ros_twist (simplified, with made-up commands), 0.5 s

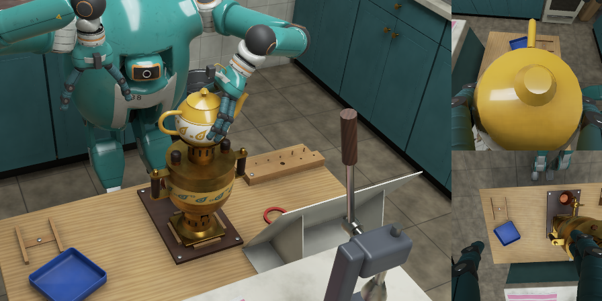R 433 -235 429, 1 0 -100, 1 100 0, 126, tips 0 -75 146, 12 74 147, -12 74 147. L 534 -5 378, -1 -58 -81, -100 0 1, 125, tips 0 76 144, 12 -66 147, -12 -67 147. Base. Camera 1564 -532 1163, -69 40 -60, 45 89 7

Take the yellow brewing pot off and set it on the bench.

right_twist: {linear: {x: 0.000, y: 0.000, z: 0.000}, angular: {x: 0.00, y: 0.00, z: 0.00}}
right_gripper: {position: 0.126}
right_thumb: {thumb_x: 0.000, thumb_y: 0.000, thumb_z: 0.000}
right_index: {index_x: 0.000, index_y: 0.000, index_z: 0.000}
right_middle: {middle_x: 0.000, middle_y: 0.000, middle_z: 0.000}
left_twist: {linear: {x: -0.001, y: 0.047, z: 0.069}, angular: {x: 0.00, y: 0.00, z: 0.08}}
left_gripper: {position: 0.110}
left_thumb: {thumb_x: 0.000, thumb_y: 0.003, thumb_z: -0.002}
left_index: {index_x: 0.000, index_y: 0.000, index_z: 0.000}
left_middle: {middle_x: 0.000, middle_y: 0.002, middle_z: 0.000}
cmd_vel: {linear: {x: 0.000, y: 0.000}, angular: {z: 0.000}}
